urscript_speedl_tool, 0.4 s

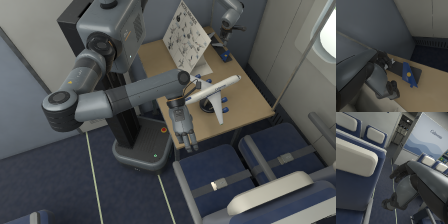R 40 753 373, 23 95 -20, 5 -21 -98, 63, tips 17 7 123, 27 86 125, 6 86 124, -13 40 67. L 291 970 1121, -13 97 -19, -22 -22 -95, 20, tips 17 -21 108, 26 -72 109, 6 -44 75, -13 -41 66. Base. Camera 1939, -5 84 55, 100 6 0

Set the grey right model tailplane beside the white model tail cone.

speedl(in_tool([0.000, 0.000, 0.000, 0.00, 0.00, 0.00]), a=5) # right
rq_move(89) # right
set_thumb([0.000, 0.000, 0.000]) # right
set_index([0.000, 0.000, 0.000]) # right
set_middle([0.000, 0.000, 0.000]) # right
set_ring([0.000, 0.000, 0.000]) # right
speedl(in_tool([-0.080, -0.186, 0.072, 0.36, 0.20, -0.62]), a=5) # left
rq_move(201) # left
set_thumb([0.000, 0.000, 0.000]) # left
set_index([0.000, 0.000, 0.000]) # left
set_middle([0.000, 0.000, 0.000]) # left
set_ring([0.000, 0.000, 0.000]) # left
set_base([0.000, 0.000, 0.000])
